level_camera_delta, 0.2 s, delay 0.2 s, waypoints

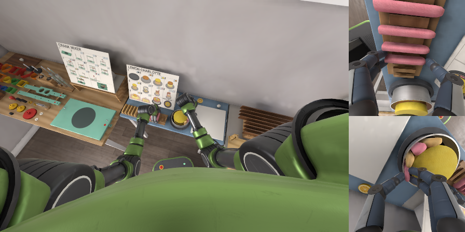R 109 835 414, -6 100 1, -91 -5 -42, 5, tips 0 -11 145, 12 12 146, -12 11 147. L -136 904 411, 13 99 -4, 28 0 96, 80, tips 0 49 145, 12 -48 147, -12 -49 147. Base. Camera 933, 0 91 42, 100 0 0

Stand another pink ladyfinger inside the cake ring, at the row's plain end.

R500504500500500500495t500510496i500490496m500489496 L500500500501500499485t500496500i500503500m500503500 B500500500
